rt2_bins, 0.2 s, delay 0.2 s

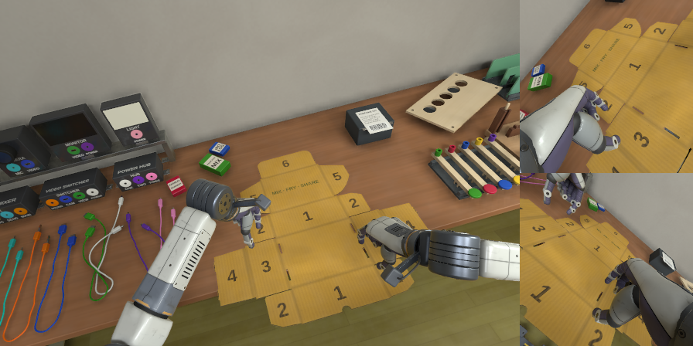R 486 26 65, 9 12 -99, 93 35 13, 34, tips 15 13 124, 15 80 126, 6 44 75, -10 40 66, -21 39 60. L 579 292 66, -28 -7 -96, -92 30 24, 34, tips 15 -13 125, 15 -80 125, 6 -44 74, -10 -40 66, -22 -39 60. Base. Camera 161 218 736, 68 5 -73, -8 -99 -14

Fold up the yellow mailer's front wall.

0 106 153 124 137 114 135 166 128 128 128 128 128 128 128 128 128 128 128 128 128 128 128 138 119 122 116 125 105 166 128 128 128 128 128 128 128 128 128 128 128 128 128 128 128 128 128 128
